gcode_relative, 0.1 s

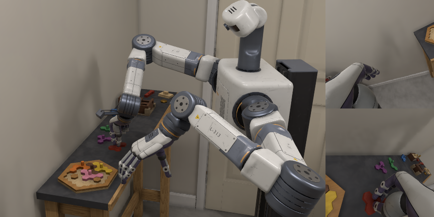R 475 -204 935, 0 -1 -100, 30 -95 1, 3, tips 15 37 125, 25 53 126, 6 57 126, -10 40 61, -21 40 55. L 400 299 1090, 0 0 -100, -100 0 0, 96, tips 15 12 123, 21 -106 124, 4 -106 125, -13 -107 122, -28 -104 102. Base. Camera 473 1265 1672, -11 -92 -38, -99 11 2

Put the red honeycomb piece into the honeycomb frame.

T1 G91 G1 X4.5 Y7.7 Z0.4 A-0.4 B0.2 C6.2 S0.0
